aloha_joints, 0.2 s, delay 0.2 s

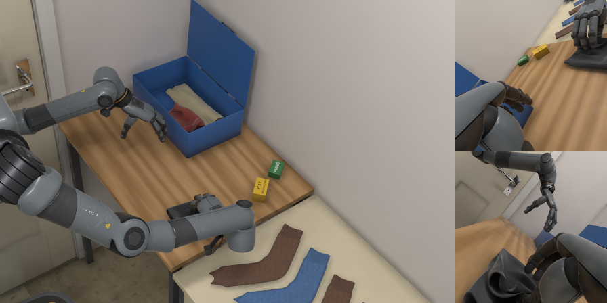R joints 34 26 -15 44 103 -85 -103, 562 -175 833, 1 52 -85, 1 85 52, 31, tips 17 23 124, 26 71 124, 6 70 124, -15 70 121. L joints 6 10 -18 110 17 -75 -6, 536 125 922, -1 -1 -100, -87 50 1, 96, tips 17 13 121, 29 -106 123, 6 -107 125, -18 -107 121. Torso joints 761. Base. Camera -67 -1134 2242, 42 57 -70, 84 -54 7
[0.096, 0.180, -0.321, 1.925, 0.289, -1.312, -0.096, 1.00, 0.017, 0.013, 0.121, 0.029, -0.106, 0.123, 0.006, -0.107, 0.125, -0.018, -0.107, 0.121, 0.593, 0.459, -0.264, 0.772, 1.798, -1.476, -1.800, 0.32, 0.017, 0.023, 0.124, 0.026, 0.071, 0.124, 0.006, 0.070, 0.124, -0.015, 0.070, 0.121, 0.761, 0.000, 0.000, 0.000]

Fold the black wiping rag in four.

[0.096, 0.180, -0.321, 1.925, 0.289, -1.312, -0.096, 1.00, 0.017, 0.013, 0.121, 0.029, -0.106, 0.123, 0.006, -0.107, 0.124, -0.018, -0.106, 0.121, 0.577, 0.462, -0.265, 0.809, 1.798, -1.467, -1.779, 0.32, 0.017, 0.023, 0.124, 0.025, 0.070, 0.125, 0.006, 0.070, 0.124, -0.015, 0.070, 0.121, 0.761, 0.000, 0.000, 0.000]
